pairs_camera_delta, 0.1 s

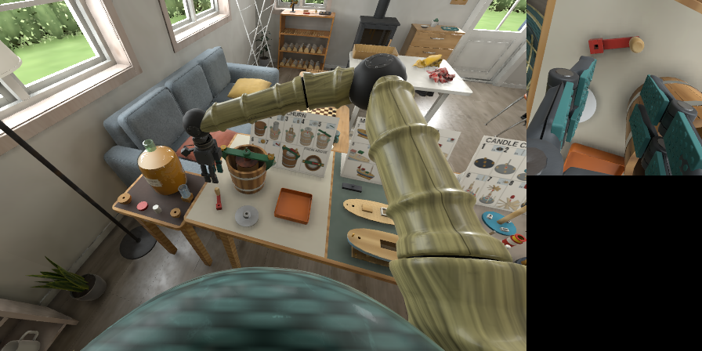R -195 -7 771, 2 66 75, 19 -74 64, 45. Base. Head 1 49. Camera 1534, 0 -66 -75

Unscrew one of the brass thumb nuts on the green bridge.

position x=+2 y=-28 z=-2 rotation rx=+0.0 ry=+17.7 rz=+21.1 | base forward=+0 left=+0 turn_left=+0.0
